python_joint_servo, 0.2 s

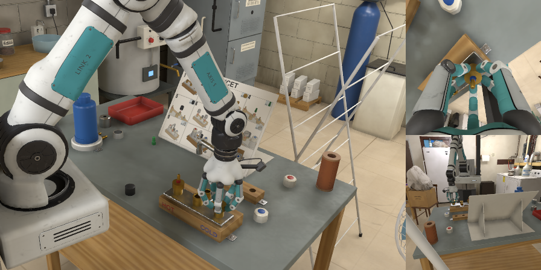R joints 8 29 119 0 32 168, 509 -61 941, 0 0 -100, -100 -8 0, 30, tips 0 -23 146, 21 -7 147, 13 19 146, -14 19 146, -23 -8 147. Torso joints 756. Base. Camera -124 -728 1609, 57 69 -45, 79 -61 6
arm.servo_j([0.137, 0.498, 2.082, 0.000, 0.559, 2.924])
arm.gripper.move(0.030)
arm.move_thumb(0.000, -0.023, 0.146)
arm.move_index(0.021, -0.007, 0.147)
arm.move_middle(0.013, 0.019, 0.146)
arm.move_ring(-0.014, 0.019, 0.146)
arm.move_little(-0.023, -0.008, 0.147)
torso.move(0.756)
base.move(0.000, 0.000, 0.000)

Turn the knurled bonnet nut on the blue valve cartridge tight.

arm.servo_j([0.136, 0.497, 2.083, -0.002, 0.558, 2.926])
arm.gripper.move(0.026)
arm.move_thumb(0.000, -0.024, 0.146)
arm.move_index(0.021, -0.008, 0.147)
arm.move_middle(0.012, 0.019, 0.146)
arm.move_ring(-0.014, 0.019, 0.147)
arm.move_little(-0.023, -0.008, 0.148)
